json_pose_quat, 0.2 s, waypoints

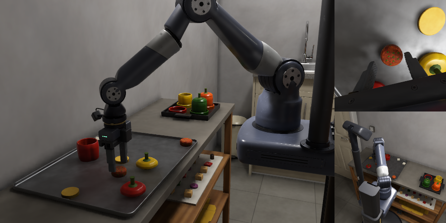R 487 332 45, 0 -1 -100, 1 -100 1, 57. Base. Camera -5 1082 461, 38 -88 -28, -92 -39 -3
{"arm": {"position": [0.487, 0.332, 0.045], "rotation": [0.003, 1.000, 0.004, -0.001], "gripper": 0.057}, "base": [0.000, 0.000, 0.000]}

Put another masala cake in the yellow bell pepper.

{"arm": {"position": [0.488, 0.330, 0.043], "rotation": [0.000, 1.000, 0.000, 0.000]}}
